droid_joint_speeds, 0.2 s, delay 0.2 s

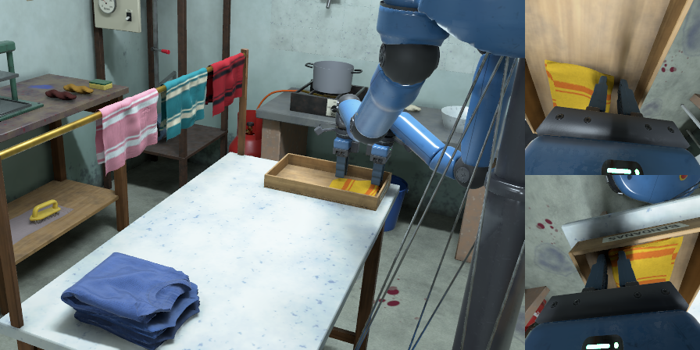R joints 7 -6 119 3 -112 -27, 384 -242 34, 1 5 -100, -36 93 4, 22. L joints -45 44 46 -1 -91 -114, 494 -201 34, -1 3 -100, 36 -93 -3, 22. Torso joints 670. Base. Camera -503 1266 759, 62 -68 -39, -72 -69 5

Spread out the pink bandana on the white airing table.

[-0.01, -0.04, 0.20, -0.05, -0.02, -0.02, 0.76, 0.02, -0.14, 0.42, 0.07, -0.14, -0.02, 0.76, 0.000, 0.000, 0.000, 0.00]
